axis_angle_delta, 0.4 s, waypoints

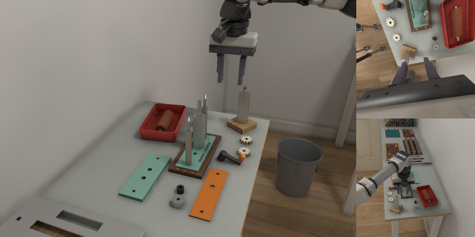R 718 17 147, 1 0 -100, 98 19 1, 42. Base. Camera 449 726 451, 46 -74 -49, -86 -51 -2

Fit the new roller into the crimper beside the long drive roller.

position: -3.8 -1.4 -0.4; rotation: 0.14 0.19 -0.97 1.8
base: 0.0 0.0 0.0
